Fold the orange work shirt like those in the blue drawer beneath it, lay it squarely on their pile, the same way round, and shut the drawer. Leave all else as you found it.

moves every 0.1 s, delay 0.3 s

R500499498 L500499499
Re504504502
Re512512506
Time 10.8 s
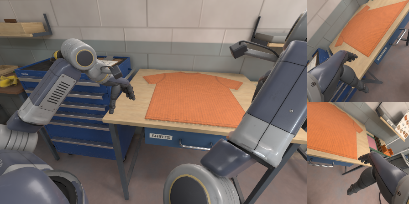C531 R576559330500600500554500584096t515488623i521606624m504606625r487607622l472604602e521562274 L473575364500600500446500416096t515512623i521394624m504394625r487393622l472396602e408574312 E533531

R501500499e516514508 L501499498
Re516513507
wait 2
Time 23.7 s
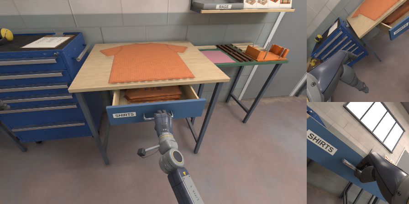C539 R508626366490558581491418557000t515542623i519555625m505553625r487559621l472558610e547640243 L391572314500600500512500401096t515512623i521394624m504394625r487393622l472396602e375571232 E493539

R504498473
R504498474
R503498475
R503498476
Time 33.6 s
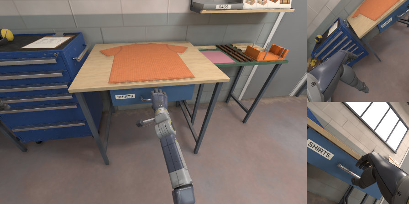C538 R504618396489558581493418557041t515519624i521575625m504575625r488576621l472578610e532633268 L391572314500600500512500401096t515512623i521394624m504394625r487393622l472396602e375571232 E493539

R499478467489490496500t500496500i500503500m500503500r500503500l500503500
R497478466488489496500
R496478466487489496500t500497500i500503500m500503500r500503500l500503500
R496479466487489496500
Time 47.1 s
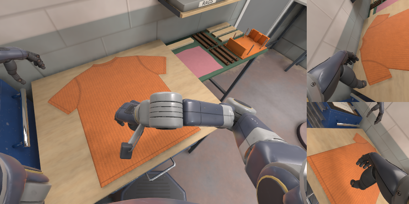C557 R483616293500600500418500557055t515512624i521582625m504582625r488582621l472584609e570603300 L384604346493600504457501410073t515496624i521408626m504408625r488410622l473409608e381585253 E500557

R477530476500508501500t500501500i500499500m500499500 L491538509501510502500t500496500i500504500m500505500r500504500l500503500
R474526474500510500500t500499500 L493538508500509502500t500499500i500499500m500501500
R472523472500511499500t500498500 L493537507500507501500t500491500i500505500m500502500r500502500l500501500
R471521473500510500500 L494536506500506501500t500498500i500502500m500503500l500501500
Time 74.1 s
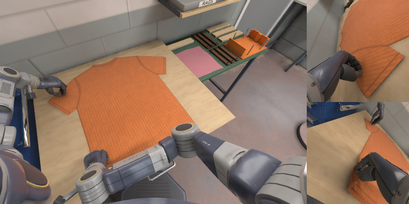C557 R448659269503600495444506583000t515552619i518558625m503556625r488553621l472554609e531615284 L377657361490599504428496431005t515462624i521442625m503442625r487442622l472440609e394594275 E500557

L498498496501500498500t500510500i500490500m500490500r500490500l500490500
L497499495501500498500t500503500i500497500m500497500r500496500l500495500
L497499495501500499500t500510500i500490500m500490500r500490500l500489500
L497499495501500499500t500503500i500497500m500497500r500497500l500497500
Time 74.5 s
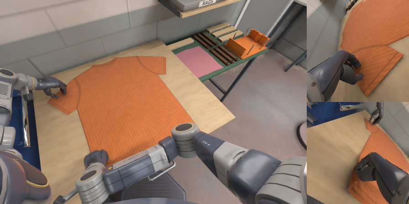C557 R448659269503600495444506583000t515552619i518558625m503556625r488553621l472554609e531615284 L376657360492600506428499431022t515472624i521434625m504434625r487434622l472433609e394594275 E500557

L496499495502500498500t500510500i500491500m500491500r500491500l501491500
L496500495l500493500
L498501497500500499500
L500503498m500498500
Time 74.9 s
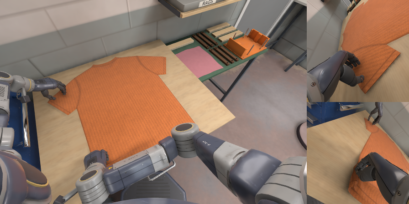C557 R448659269503600495444506583000t515552619i518558625m503556625r488553621l472554609e531615284 L374657358495600508428502431038t515479624i521426625m504426625r487425622l472424609e394595274 E500557

L501504499
L501504499
L501503499
L501503499
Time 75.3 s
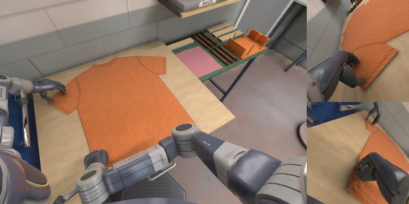C557 R448659269503600495444506583000t515552619i518558625m503556625r488553621l472554609e531615284 L373658357497600508428503431051t515486624i521420625m504420625r487420622l472417609e394594274 E500557

hold
Li500499500
hold
Lt501500500
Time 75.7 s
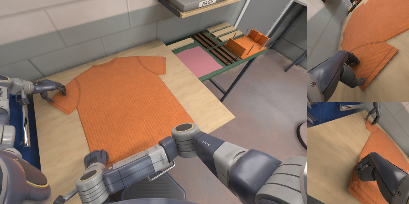C557 R447659269503600495444506583000t515552619i518558625m503556625r488553621l472554609e531615284 L373659358496600509428503431051t515487624i521420625m504420625r487420622l472417609e394594275 E500557

L502503499r500503500l500503500
L503503500t501489499i499506499m500503499r500506500l500506500
L503503500t502477497i499512499m500506499
L504503501501501499500t503465491i499518497m500509498l500504500
L504502501t503467489i500518496m500511498r500504500l500505500
L503501500t502480493i500515497m500510499r500507500l500507500
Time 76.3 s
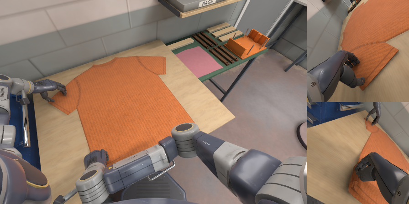C557 R447659269503600495444506583000t515552619i518558625m503556625r488553621l472554609e531615284 L373659358496600508428503431045t515483624i521423625m504421625r487424622l472421609e394594276 E500557

L502500500501500500500t500497500i500508499m500507500r500509500l500508500
L503500500501500499500t499503503i500505500r500508500l500508500
L503501501t499506504i500503500m500502501r500506500l501507500
L503501501t499507504i500502500r500505500l501505500
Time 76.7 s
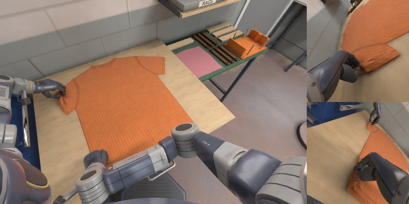C557 R448659269503600495444506583000t515552619i518558625m503556625r488553621l472554609e531615284 L374659359497600509427504432002t517452617i521437623m504434623r487430622l472428610e395595276 E500557

L503501501501500500500m500501501l500503500
L503501501501500499500i500500501r500503500l500503500
L503501501501500499500t500500501i500501500m500502500
L504501501501500499500t501492497i500506499m500504499r500502500
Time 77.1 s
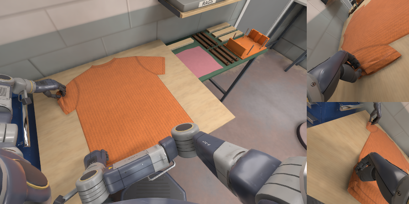C557 R448659269503600495444506583000t515552619i518558625m503556625r488553621l472554609e531615284 L375659360498599510427506432005t516458621i521441623m504436624r487438622l473436610e395595277 E500557

L504501501501500499500t501484493i500510497m500507498r500502500l500501500
L504501501t503478489i500513495m500508497l500502500
L504501501501500499500t503477489i499514495m500507498r500502500
L504501501t503477488m500506498l500502500
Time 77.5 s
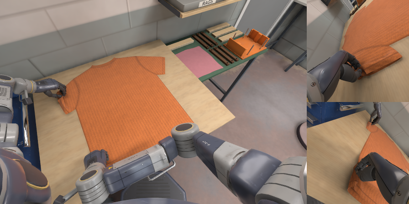C557 R448659269503600495444506583000t515552619i518558625m503556625r488553621l472554609e531615284 L376659360500599512428508432002t516458621i521442624m504439624r487441622l473439610e395595277 E500557

L503501501501501499500t503477488i499516494m501506498r500502500l500502500
L503501501501501499500t503476487i500517493m501507497r500503500l500503500
L502501500501500499500m501508497
hold
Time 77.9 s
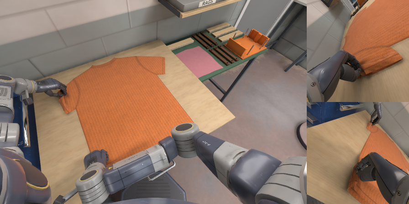C557 R448659269503600495444506583000t515552619i518558625m503556625r488553621l472554609e531615284 L377659361502599513428510432000t516456621i520442624m504442624r487443622l472441610e396595277 E500557

Lt503475487i498518493
L502501499r500501500l500501500
Lm500508497
Lt504475486i500519492r500502500l500501500
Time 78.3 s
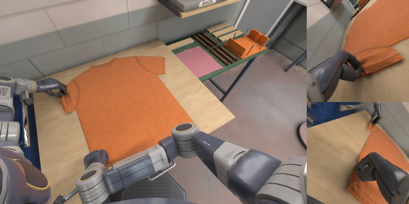C557 R448659269503600495444506583000t515552619i518558625m503556625r488553621l472554609e531615284 L377659362503599515428512432000t517456621i522442624m505443624r487446622l472444610e396595278 E500557

hold
Lt504474486m500508497l500501500
hold
Li499519492
R502500499 L503498498i499520492m501508496
R502498499499500501500 L505493497500500501500l500501500
R502495499499500502500 L505489498501500501500t503474486r500501500
R502492499499500502500 L504485499501500501500m500508497
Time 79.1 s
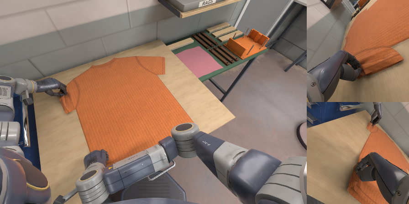C557 R448659269503600495444506583000t515552619i518558625m503556625r488553621l472554609e531615284 L377659362503599515428512432000t516455621i521442625m504444624r487448622l472446610e396595278 E500557

R503489500499500502500 L505482499501500502500i496520491
R504488500499500503500 L505481500501500502500t502474485i496521491l500501500e494498491
R505488501498500503500 L507480501501500502500m501508496r500501500e494496493
R506487502498500503500 L508478503501500502500
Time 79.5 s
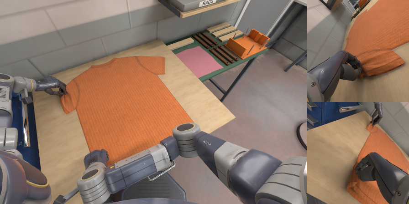C557 R448657268501600493444506583000t515552619i518558625m503556625r488553621l472554609e533616284 L379655361502599515427512432000t517454621i524442626m504445624r487448622l472446610e395597273 E500557

R506487502498500504500e509499505 L510479504501500502500
R507488502498500504500 L511480504502500502500
R508488503498500503500 L513480504502500502500
R509489503498500503500 L514481505501500502500
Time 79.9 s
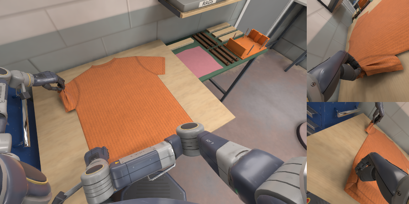C557 R450651269497600491444506583000t515552619i518558625m503556625r488553621l472554609e536616285 L381647362499599517427510432000t515454621i517441626m503445624r487449622l472447610e393596270 E500557

R509490503499500503500 L514483506501500502500
R509491503499500503500 L514485506
R508492503499500502500 L512487505501500501500
R506495502499500502500 L510490504501500501500
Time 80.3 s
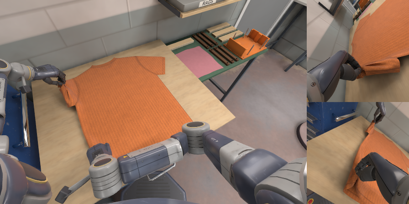C557 R452646271491599488444505583000t515552619i518558625m503556625r488553621l472554609e541617286 L386638365495598519427510432000t515454621i517441626m503445624r487449622l472447610e392596268 E500557

R504498501 L506495501
hold
hold
hold
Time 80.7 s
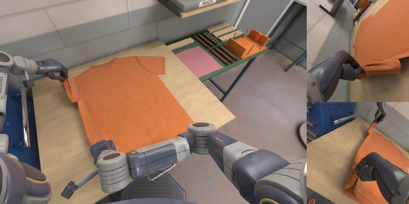C557 R455643272488598486444505582000t515552619i518558625m503556625r488553621l472554609e545618286 L390633368494598520427509433000t515454621i517441626m503445624r487449622l472447610e392595269 E500557

R501499499
R501499499
hold
hold
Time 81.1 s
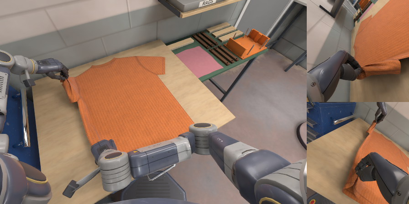C557 R456643272488598486444505582000t515552619i518558625m503556625r488553621l472554609e546618286 L391633368494598520427509433000t515454621i517441626m503445624r487449622l472447610e392595269 E500557

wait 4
R504497500501500499500 L506493502500500501500
R507494502 L511487505501500502500
R509493504 L516486507e498494504
R512493505500500501500 L520487508501499502500
R514493505499500503500 L523487510501499502500
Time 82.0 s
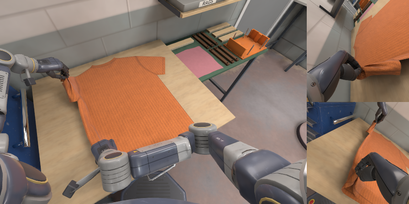C557 R456642273488598487444504582000t515552619i518558625m503556625r488553621l472554609e546618286 L392631369493598520427508433000t515454621i517441626m503445624r487449622l472447610e392595269 E500557

R515493506498501503500e519502499 L524488511502500502500
R515494507498500503500 L525491512502500503500
R515495507499500503500 L525493512
R516497507499500503500 L526494512501500502500
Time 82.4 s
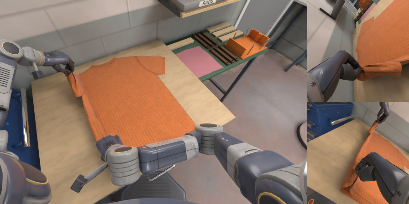C557 R461639275486598486444504583000t515552619i518558625m503556625r488553621l472554609e551619286 L401626373490597522427507432000t515454621i517441626m503445624r487449622l472447610e392593271 E500557

R516498507499500503500 L526495512502500503500
R517499507498500503500 L528498513502500502500
R517499508498500503500 L530500514502500502500e508497515
R518501509499500503500 L530502514501500502500e509496516
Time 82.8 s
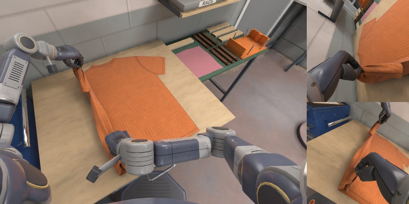C557 R467637279481597484444503583000t515552619i518558625m503556625r488553621l472554609e560620283 L411623379486596523427506432000t516454621i517441626m503445624r487449622l472447610e393592276 E500557

R518502508499500503500 L530503514502499502500e510497516
R517503508498500503500 L529506514502499502500
R517504508498500502500 L528507513502500503500
R517506507498500502500e527492495 L527509513502500503500
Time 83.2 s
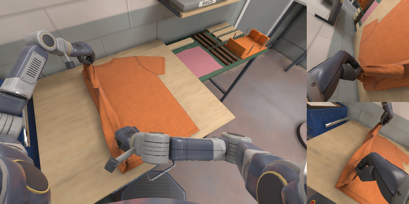C557 R475637283476595481444502583000t515552619i518558625m503556625r488553621l472554609e571622278 L424624386483595525427505432000t516454621i517441626m503445624r487449622l472447610e397591282 E500557

R516506507499501503500e527491495 L527511513
R515507507499501503500 L525513512501500502500
R514508506498500503500 L523514510502500503500
R512509506498500503500 L521514509
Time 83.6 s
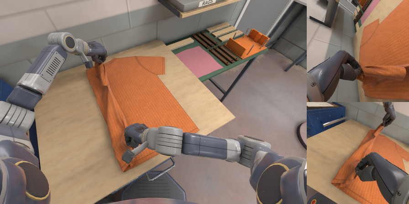C557 R481640286473594479444502583000t515552619i518558625m503556625r488553621l472554609e583620275 L436628392479594528427504432000t516454621i517441626m503445624r487449622l472447610e402591289 E500557

R511509505499500503500 L518515508502499502500
R509508503499500503500 L516515507502499502500
R508508503499500502500 L514514506501500502500
R506508502499500502500 L511512504501500502500
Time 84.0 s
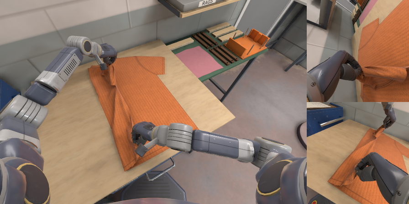C557 R487643289468592477444502583000t515552619i518558625m503556625r488553621l472554609e593616271 L445634398476593529427503432000t516454621i517441626m503445624r487449622l472447610e409592294 E500557

R505507502 L508510503i503522491
R503503501500500501500 L504506501
hold
hold
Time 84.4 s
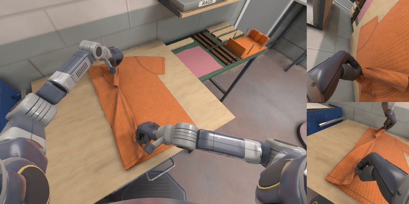C557 R490647291465590475444501583000t515552619i518558625m503556625r488553621l472554609e599612269 L450641400473591530427502431000t516454621i517441626m503445624r487449622l472447610e414593297 E500557

R500500498
hold
hold
R500500499
L500499498
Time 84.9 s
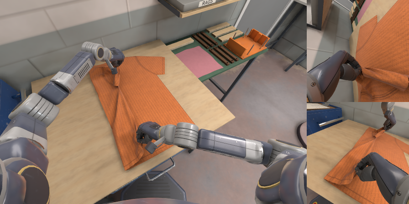C557 R490647291464590475444500583000t515552619i518558625m503556625r488553621l472554609e601612268 L451642401473591531427502431000t516454621i517441626m504445624r487449622l472447610e415594297 E500557

hold
hold
hold
R500500499
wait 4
R497497497500500499500 L494495496
R494495495501500498500 L488490493499500499500
R491493493 L485487491499500498500e487495494
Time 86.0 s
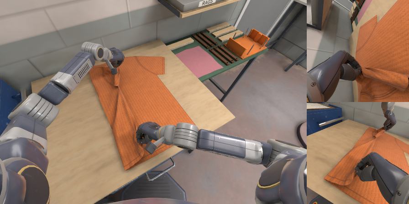C557 R490648291464590475444500583000t515552619i518558625m503556625r488553621l472554609e600612268 L451642401473591531427502431000t516454621i517441626m504445624r487449622l472447610e415594297 E500557

R490492493501500498500 L483486489499500498500
R490493493502500497500 L481486488499500498500
R490493492502500497500 L480485488498501498500
R489493492502500497500 L479485488498501498500
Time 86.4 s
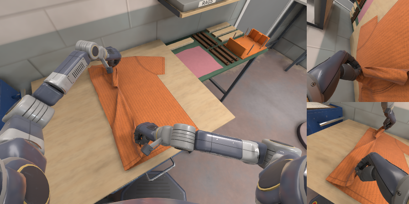C557 R488646290466591476444501583000t515552619i518558625m503556625r488553621l472554609e597614269 L447638398475592530427502431000t516454621i517441626m504445624r487449622l472447610e411593295 E500557

R487494492 L478486487499500498500
R487494492502500498500 L476486486499500498500
R487494491502500497500 L475486486498500498500
R486495491502500497500 L475486486499500498500
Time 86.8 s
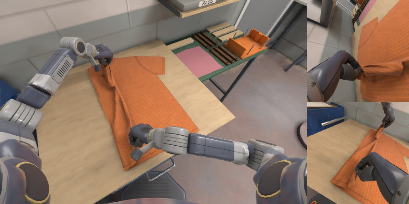C557 R483643287470593478444501583000t515552619i518558625m503556625r488553621l472554609e589619271 L438632393478593528427503432000t516454621i517441626m504445624r487449622l472447610e405592290 E500557

R486496491502500497500 L476488485499500498500e487496488
R487497491502500498500 L476490485498500498500
R487498491501500498500 L476493486498500498500
R488499492501500498500e480500508 L477497486499500498500
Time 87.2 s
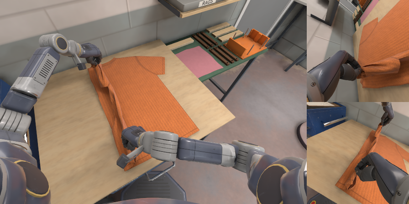C557 R477640284474595481444501583000t515552619i518558625m503556625r488553621l472554609e578623271 L427626388481594526427504432000t516454621i517441626m504445624r487449622l472447610e399592284 E500557

R488500492501500498500 L478500486499500499500
R489500493501500498500 L479502487499500499500
R490501493501500498500 L480503488499500499500
R491502494 L482503489498500499500
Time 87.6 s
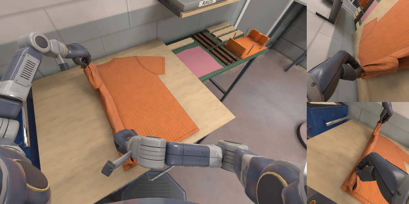C557 R471640280478596482444502583000t515552619i518558625m503556625r488553621l472554609e568625273 L416624382484596525427505432000t516454621i517441626m504445624r487449622l472447610e395592279 E500557

R492502495501500499500 L485503491
L492502494
R500500498
hold
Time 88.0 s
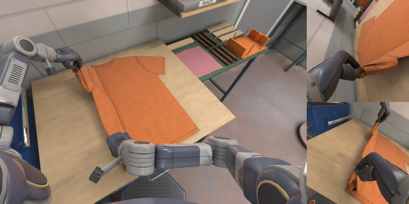C557 R466640278481597484444503583000t515552619i518558625m503556625r488553621l472554609e561624276 L407625377486596523427505432000t516454621i517441626m504445624r487449622l472447610e393593274 E500557

hold
hold
hold
hold
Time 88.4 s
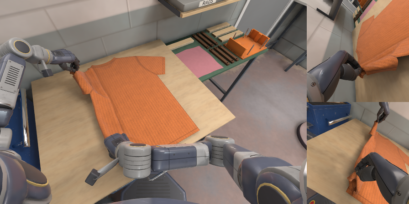C557 R465641277482597484444503583000t515552619i518558625m503556625r488553621l472554609e560624277 L405626375486596522427505432000t516454621i517441626m504445624r487449622l472447610e393593273 E500557

R502499499 L502498499
hold
hold
L501499499
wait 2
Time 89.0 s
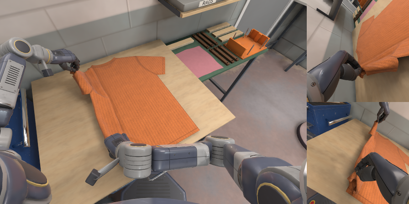C557 R465641277481597484444503583000t515552619i518558625m503556625r488553621l472554609e560624277 L405626375486596522427505432000t516454621i517441626m504445624r487449622l472447610e393593273 E500557

hold
R505500501 L507499502
R509500504499500501500 L514499506501500500500e502497506
R511500505499500502500 L518499508501500501500
R512500505499500502500 L519499508501500502500
R513499505500500502500 L520499509502500501500
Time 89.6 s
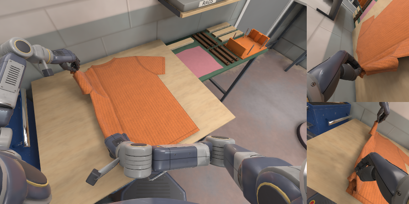C557 R466641278481597484444503583000t515552619i518558625m503556625r488553621l472554609e561624277 L406626376486596522427505432000t516454621i517441626m504445624r487449622l472447610e393593274 E500557

R513499505500500503500 L521499510502500501500
R514500506499500503500 L522500510
R515501506498500503500 L522502510501500502500
R515502507498500503500 L522505510502500502500
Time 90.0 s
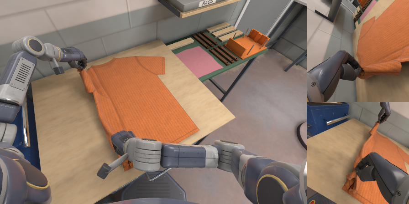C557 R470641280479596483444502583000t515552619i518558625m503556625r488553621l472554609e567626272 L413626380484596524427505432000t516454621i517441626m504445624r487449622l472447610e394593277 E500557

R515504507498500503500 L524508510502500502500
R514506507498500503500 L523511510501500502500e509500512
R514506506498500503500 L521513510501500502500e509499512
R514506506498500503500 L520513509502500502500
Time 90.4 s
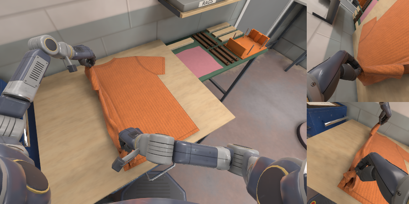C557 R476641283474595481444501583000t515552619i518558625m503556625r488553621l472554609e577625269 L423628385482595526427505432000t516454621i517441626m504445624r487449622l472447610e398593282 E500557

R513507506499500503500 L519513508502499503500
R512508505499500502500 L517514507502499503500
R512507504499500502500 L516515507502500502500
R511508503499500503500 L514515506502500502500
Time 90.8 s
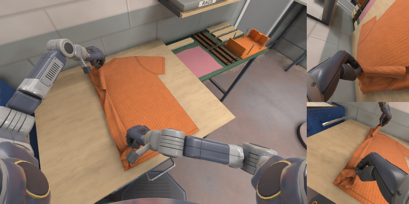C557 R482644286469593478444501583000t515552619i518558625m503556625r488553621l472554609e588620269 L432633390479594527427504432000t516454621i517441626m504445624r487449622l472447610e402594286 E500557

R510508503499501503500 L513515505502500502500
R508508502499501502500 L511514504501500502500
R507507502 L509512503501500502500
R505504501500500501500 L504507501
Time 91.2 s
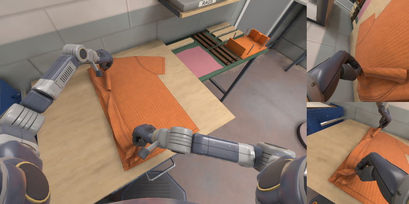C557 R487648289466591477444500583000t515552619i518558625m503556625r488553621l472554609e596616267 L439640394475592530427502432000t516454621i517441626m504445624r487449622l472447610e406596289 E500557

hold
hold
hold
R500499499
